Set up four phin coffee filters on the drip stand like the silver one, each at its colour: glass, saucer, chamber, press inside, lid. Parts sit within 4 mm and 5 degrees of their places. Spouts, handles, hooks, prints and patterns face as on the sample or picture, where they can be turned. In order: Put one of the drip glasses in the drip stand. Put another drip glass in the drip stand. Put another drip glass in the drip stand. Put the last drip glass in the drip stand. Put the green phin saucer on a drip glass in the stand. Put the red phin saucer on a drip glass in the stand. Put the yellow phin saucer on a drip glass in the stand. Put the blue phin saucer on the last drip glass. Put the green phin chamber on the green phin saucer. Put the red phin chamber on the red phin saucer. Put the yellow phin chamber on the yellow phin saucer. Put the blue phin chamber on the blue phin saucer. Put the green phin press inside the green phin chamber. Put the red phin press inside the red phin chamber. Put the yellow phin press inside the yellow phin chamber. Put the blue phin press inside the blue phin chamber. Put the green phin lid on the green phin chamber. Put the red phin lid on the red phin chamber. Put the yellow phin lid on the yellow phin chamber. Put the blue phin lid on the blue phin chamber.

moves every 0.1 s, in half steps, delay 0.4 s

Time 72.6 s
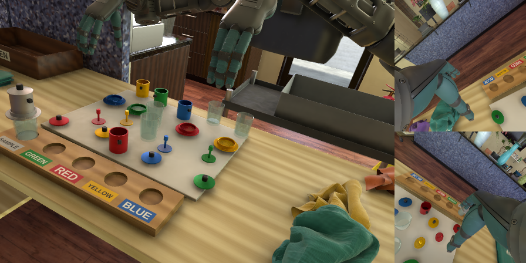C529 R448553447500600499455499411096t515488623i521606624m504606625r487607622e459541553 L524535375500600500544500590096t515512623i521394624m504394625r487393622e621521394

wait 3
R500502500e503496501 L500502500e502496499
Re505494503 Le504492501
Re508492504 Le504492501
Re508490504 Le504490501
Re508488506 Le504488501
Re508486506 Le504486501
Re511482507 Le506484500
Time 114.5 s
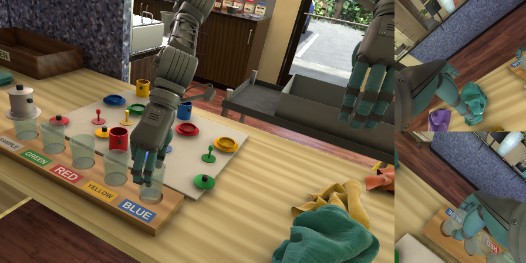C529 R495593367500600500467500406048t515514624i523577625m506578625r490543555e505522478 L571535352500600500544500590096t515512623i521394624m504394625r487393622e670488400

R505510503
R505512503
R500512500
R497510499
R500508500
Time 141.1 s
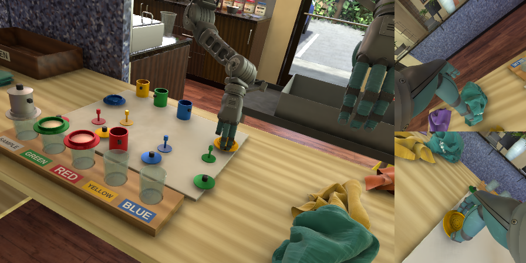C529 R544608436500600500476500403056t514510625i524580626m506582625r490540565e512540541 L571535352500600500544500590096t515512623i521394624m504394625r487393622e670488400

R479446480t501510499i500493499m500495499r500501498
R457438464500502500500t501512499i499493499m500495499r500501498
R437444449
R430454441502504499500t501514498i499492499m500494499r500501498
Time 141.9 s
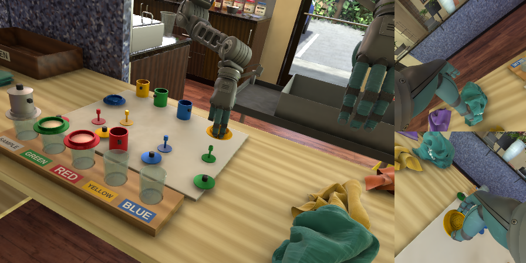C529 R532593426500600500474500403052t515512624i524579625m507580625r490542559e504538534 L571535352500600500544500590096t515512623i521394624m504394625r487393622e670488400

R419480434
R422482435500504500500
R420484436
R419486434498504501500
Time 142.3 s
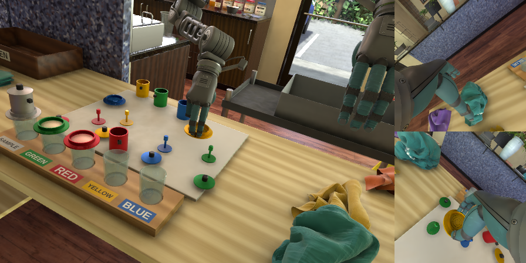C529 R515587412500600500472500404052t515512624i524579625m507580625r490543557e497535523 L571535351500600500544500590096t515512623i521394624m504394625r487393622e670488400

R419490434
R422492435500504500500
R420494436
R420496436499502503500
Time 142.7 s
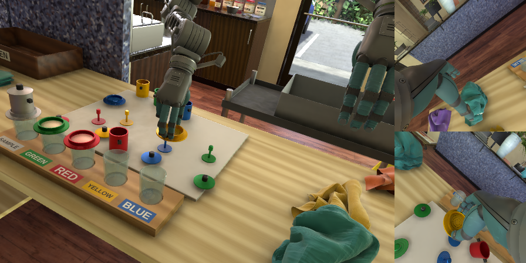C529 R497584398500600500469500405052t515512624i524579625m507580625r490543557e492532511 L571535351500600500544500590096t515512623i521394624m504394625r487393622e670488400

R431504445499502503500
R448514458
R472516478500502500500
R491514492
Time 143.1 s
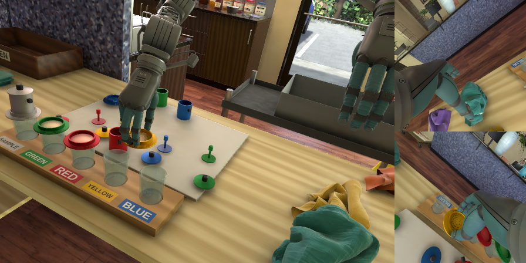C529 R480582384500600500467500405052t515512624i524579625m507580625r490543557e490526497 L571535351500600500544500590096t515512623i521394624m504394625r487393622e670488400

R500508500
hold
hold
hold
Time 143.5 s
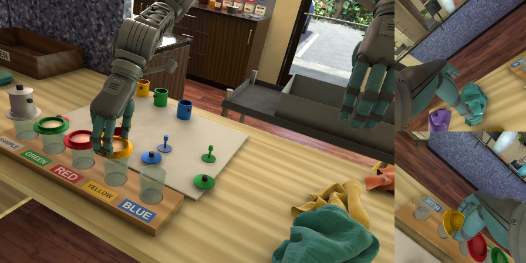C529 R473585378500600500466501406052t515512624i524579625m507580625r490543557e491522489 L571535351500600500544500590096t515512623i521394624m504394625r487393622e670488400

hold
R501508502
R503514503
R503518503
R503518501
R500512500
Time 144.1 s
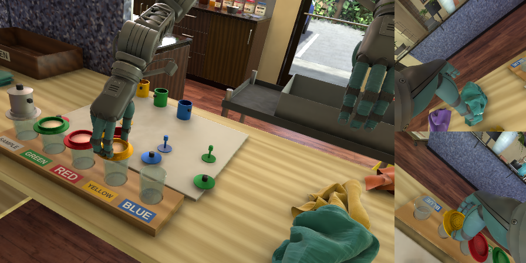C529 R473586378500600500466500406052t515512624i524579625m507580625r490543557e491522490 L571535351500600500544500590096t515512623i521394624m504394625r487393622e670488400

R500508500
hold
hold
hold
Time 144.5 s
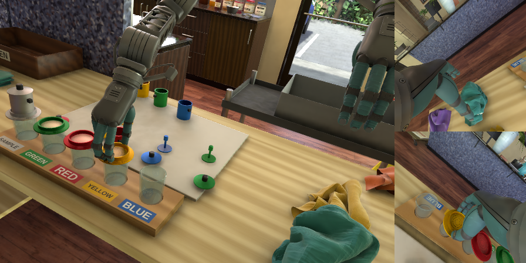C529 R474590378500600500466500406052t515512624i524579625m507580625r490543557e492523489 L571535351500600500544500590096t515512623i521394624m504394625r487393622e670488400

Rt500508500i500496500m500497500
Rt501500500i500499500m500499500
Rt500498500i500502500m500502500
R500502500500500500500t500496500i500504500m500504500
Rt500492500i500511500m500510500r500499502
Ri500511500m500510500r500499505
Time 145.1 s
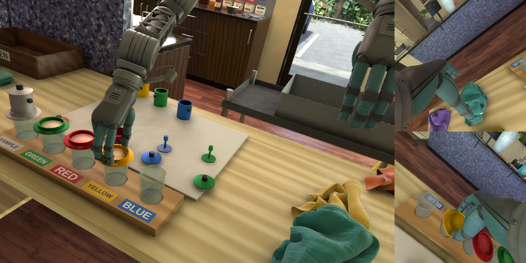C529 R473590378500600500466500406053t514512624i524579625m507581625r490543557e492523489 L571535351500600500544500590096t515512623i521394624m504394625r487393622e670488400

Rt500495500i500507500m500509500r500498506
Rt500499500i500501500m500503500r500498506
R501490502m500499500r500499504
R499472504m500497500r500500503
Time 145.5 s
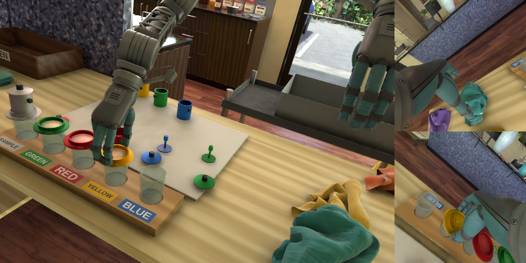C529 R473590378500600500466500406069t515504624i524589625m507589625r490542559e492523489 L571535351500600500544500590096t515512623i521394624m504394625r487393622e670488400

R492468528500502500500
R483474564500504500500e464514571
R476488594500506500500e458516596
R471498604500506500500
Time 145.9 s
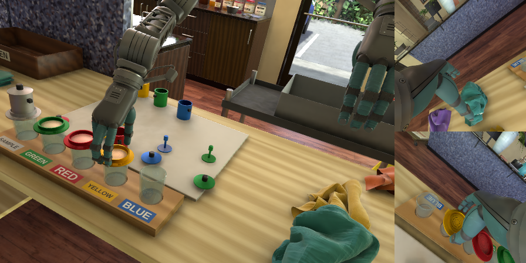C529 R474588379500600500466500406072t515503624i524590625m507591625r490540565e491523491 L571535351500600500544500590096t515512623i521394624m504394625r487393622e670488400

R473506604499508498500
R474510605501508497500
R472512606502508499500
R471514604500508500500
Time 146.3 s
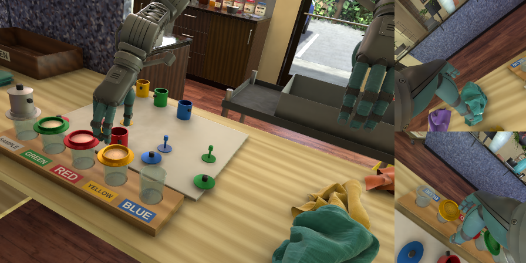C529 R469584396499600500462499407072t515503624i524590625m507590625r490541566e484526509 L571536352500600500544500590096t515512623i521394624m504394625r487393622e670488400

R473516604500508500500
R473516604502508499500
R473516604502508499500
R473518604500510500500
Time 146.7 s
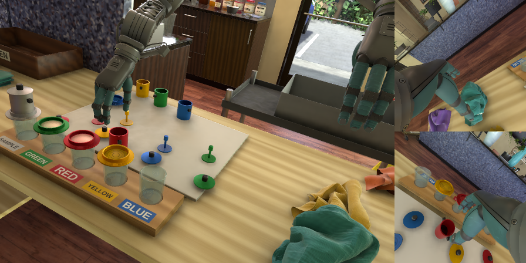C529 R463586419500600500457499410072t515503624i524590625m507590625r490541566e479525531 L571535351500600500544500590096t515512623i521394624m504394625r487393622e670488400

R473520604500510500500
R473522604500508500500
R470522602500508500500
R473524604502508499500
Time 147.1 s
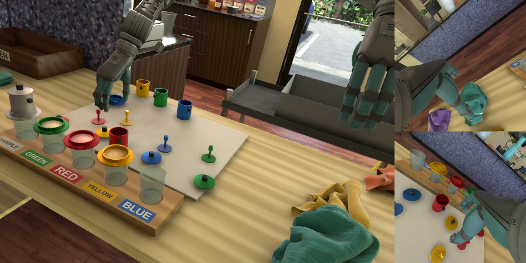C529 R457590442500600500451500413072t515503624i524590625m507590625r490541566e477518551 L571535351500600500544500590096t515512623i521394624m504394625r487393622e670488400

R474526601502508499500
R472528602500508500500
R476530592500506500500
R481532576500504500500
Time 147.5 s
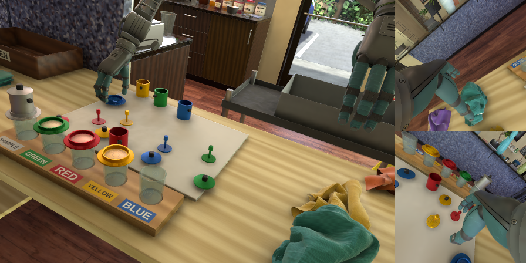C529 R451595464500600500446500416072t515503624i524590625m507590625r490541566e477508566 L571535351500600500544500590096t515512623i521394624m504394625r487393622e670488400

R486528549
R495522523
R497512505
R499506498
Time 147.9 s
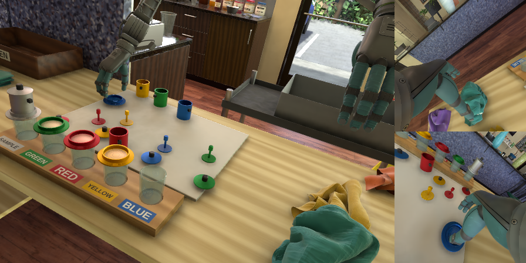C529 R445601484500600500442500418072t515503624i524590625m507590625r490541566e480502576 L571535352500600500544500590096t515512623i521394624m504394625r487393622e670488400

hold
hold
hold
hold
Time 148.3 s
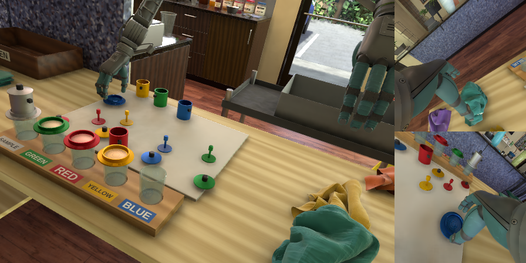C529 R444604487500600500442500419072t515503624i524590625m507590625r490541566e480502577 L571535351500600500544500590096t515512623i521394624m504394625r487393622e670488400

R503504501
R505508503
R504514501
R502518499
R500516500
R500510500
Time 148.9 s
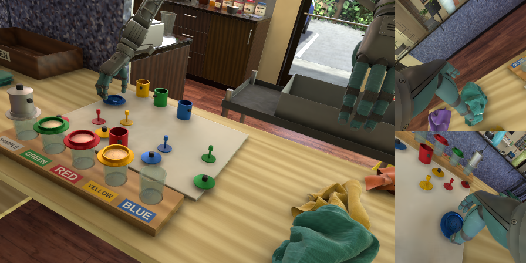C529 R445605487500600500442500419072t515503624i524590625m507590625r490541566e481503577 L571535351500600500544500590096t515512623i521394624m504394625r487393622e670488400

R500504500
R500502500
hold
hold
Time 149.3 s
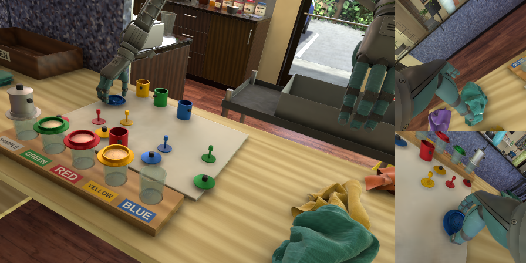C529 R445608487500600500442500419072t515503624i524590625m507590625r490541566e482505576 L571535351500600500544500590096t515512623i521394624m504394625r487393622e670488400

Rt500505500i500495500m500495500
hold
Ri500495500m500495500
Rt500504500i500495500m500495500
Rt500504500i500495500m500500501
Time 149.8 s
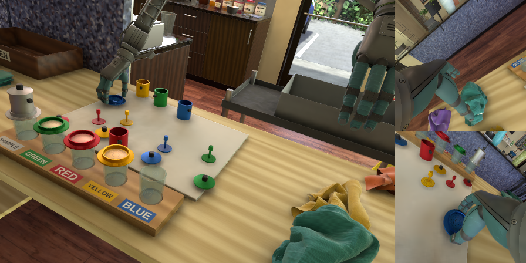C529 R445608487500600500442500419070t515504624i524589625m507589625r490541566e482506575 L571535351500600500544500590096t515512623i521394624m504394625r487393622e670488400

Rt500504500i500495500
Rt500499500i500495500m500502500
Rt501500500i499500500m500499500
Rt501506500i499498500m500496499
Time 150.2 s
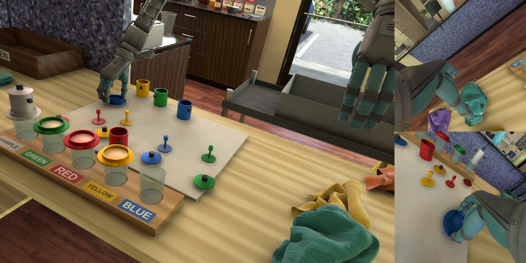C529 R445608487500600500442500419060t515509624i524582625m507584625r490541566e482506575 L571535351500600500544500590096t515512623i521394624m504394625r487393622e670488400

Rt501509500i499497500r500500498
Rr500500497
R500500500m500497500
R500496500r500500497
R500480500
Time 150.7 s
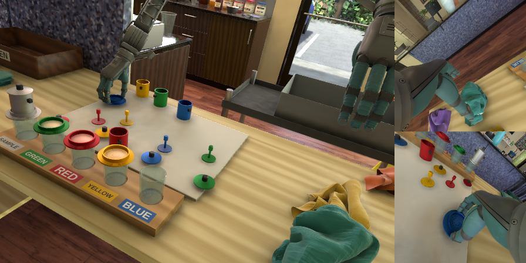C529 R445608487500600500442500419058t515509624i524581625m507584625r490541566e482506575 L571535351500600500544500590096t515512623i521394624m504394625r487393622e670488400

R504464492t500508499i500494499m500496499r500501498
R513456464t500509499i500493499m500495499r500501498
R525454435500498500500t500510499i500493499m500495499
R535458413500496500500t501513499i499493500m500495500r500501498e482516466
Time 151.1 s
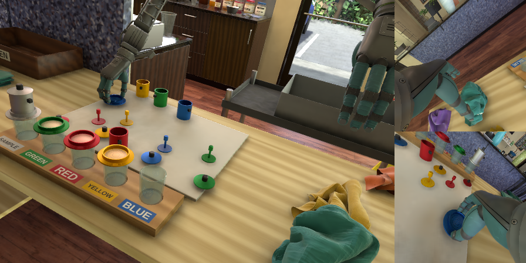C529 R445607487500600500442500419054t515512625i523580626m507582625r490541562e482504576 L571535351500600500544500590096t515512623i521394624m504394625r487393622e670488400

R537466408500494500500t501514498i499492499m499494499r500501498
R538470405500494500500t502515498r500501498
R540474405500494500500
R540476405500494500500t502516498i499491499m500494499r500500498
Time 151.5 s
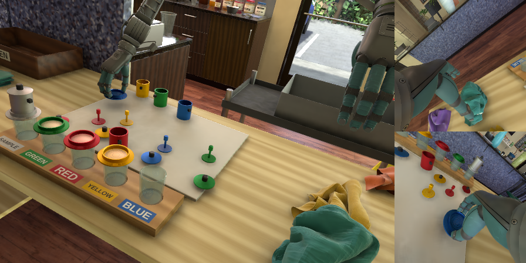C529 R449598477500600500443500418053t515512624i524579625m507580625r490542560e479505573 L571535351500600500544500590096t515512623i521394624m504394625r487393622e670488400

R540476403500494500500
R540478403500494500500
R540480403500494500500
R540482405499494498500
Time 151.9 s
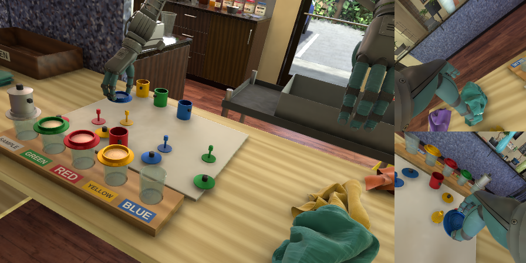C529 R458592457500600500446500416052t515512624i524579625m506580625r490543557e479514561 L571535351500600500544500590096t515512623i521394624m504394625r487393622e670488400

R540482405497494499500
R540484403498492501500
R540484403500494500500
R540484403500494500500
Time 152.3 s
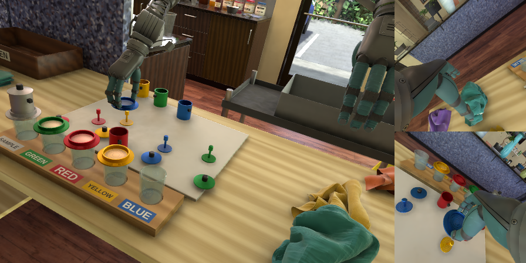C529 R466587436500600500450500413052t516512624i524579625m506580625r490543556e481524545 L571535351500600500544500590096t515512623i521394624m504394625r487393622e670488400

R540486403498494501500
R540490403498494501500t500516498r499501500
R540490403500494500500
R540490403500494500500
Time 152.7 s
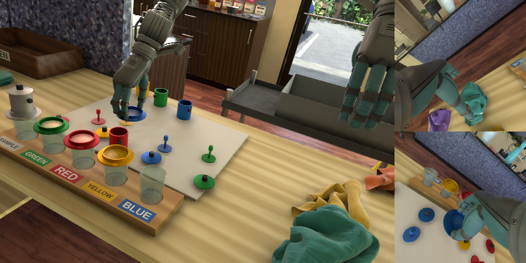C529 R475584415500600500454500411052t516512624i524579625m506580625r490543556e486530525 L571535351500600500544500590096t515512623i521394624m504394625r487393622e670488400

R540492403500494500500
R540498403
R538502405498496501500
R533512420498496501500
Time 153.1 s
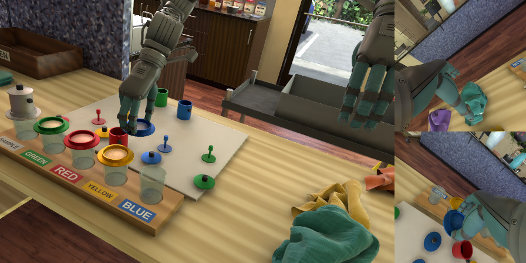C529 R484582393500600500458500409052t515512624i524579625m506580625r489543556e492530504 L571535351500600500544500590096t515512623i521394624m504394625r487393622e670488400

R524520439
R513522468
R505516490498498501500
R499508503
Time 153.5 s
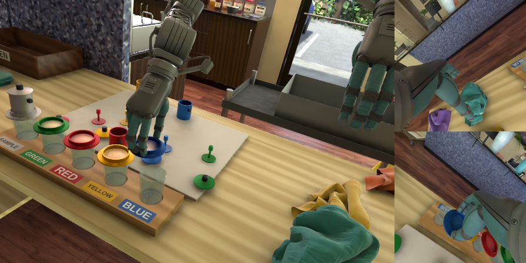C529 R493582373501600500462500408052t515512624i524579625m506580625r489543556e501524484 L571535351500600500544500590096t515512623i521394624m504394625r487393622e670488400

R499504503500500500500
hold
hold
hold
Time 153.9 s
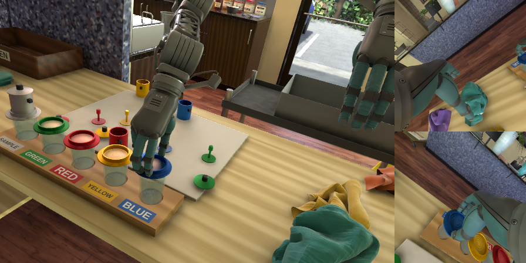C529 R495585367500600500463500407052t515512624i524579625m506580625r489543556e504522480 L571535352500600500544500590096t515512623i521394624m504394625r487393622e670488400

R503506501
R503514503
R504518505
R503516503
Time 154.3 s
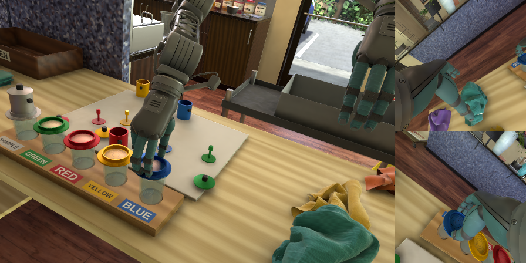C529 R495586367500600500463500407052t515512624i524579625m506580625r489543556e504522479 L571535351500600500544500590096t515512623i521394624m504394625r487393622e670488400

R503512501
R502508499
hold
hold
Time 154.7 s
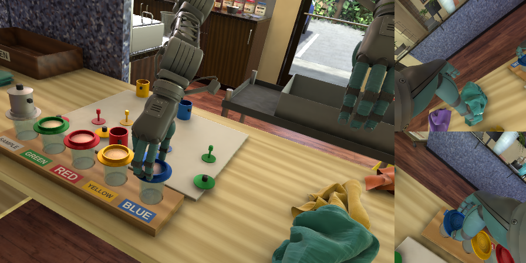C529 R496589368500600500463500407052t515512624i524579625m506580625r489543556e505523480 L571535352500600500544500590096t515512623i521394624m504394625r487393622e670488400

hold
Rt501508500i500496500m500497500
Rt499500500i500499500m500499500
Rt500498500i500502500m500502500
Rt500496500i500504500m500504500
Rt501495500i500508500m500507500r500499502
Rm500507500r500499505
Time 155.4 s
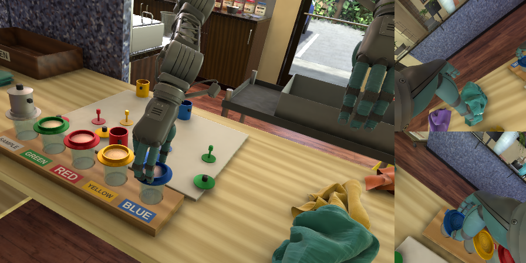C529 R496590367500600500463500407053t515512624i524579625m506580625r489543556e505523479 L571535351500600500544500590096t515512623i521394624m504394625r487393622e670488400

Rt500498500i500503500m500506500
Rr500499505
Rt500501500m500499500r501499504
R499498498r501498504e514504498
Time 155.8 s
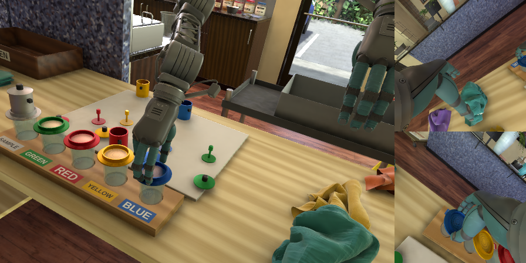C529 R496590368500600500463500407065t515507624i524586625m506586625r489543558e505523480 L571535351500600500544500590096t515512623i521394624m504394625r487393622e670488400

Re529510499
Rm500499500r500499502e535512499
Re535512499
Re537508496
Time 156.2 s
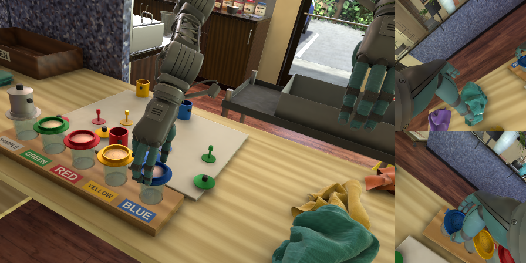C529 R496590367500600500463500407066t515507624i524587625m506588625r490541564e506523479 L571535351500600500544500590096t515512623i521394624m504394625r487393622e670488400

R500498500e533506498
R501484502e512506504
R499470509501498502500e487510517
R494466540501494502500e455524550
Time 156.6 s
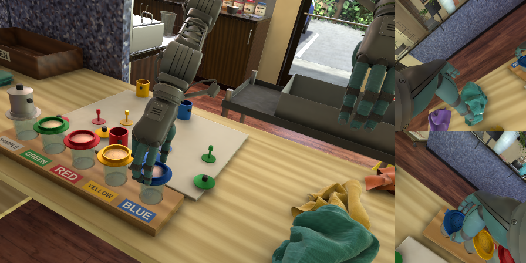C529 R496590368500600500463500407065t515507624i524587625m506587625r490540566e514526479 L571535351500600500544500590096t515512623i521394624m504394625r487393622e670488400

R495474573500488500500e441534584
R496488598501484497500e449536601
R496492602501482497500
R494496603502480499500
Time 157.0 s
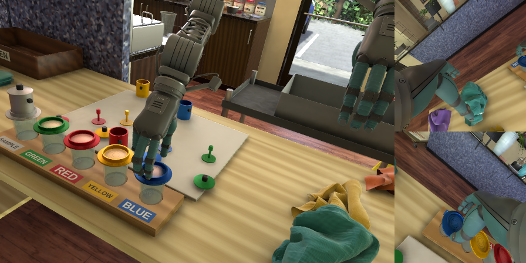C529 R495585371499600500464499407065t515507624i524587625m506587625r490540566e512529484 L571535351500600500544500590096t515512623i521394624m504394625r487393622e670488400

R492500604502480499500
R492502604499480498500
R491502602499478498500
R491504602502478499500
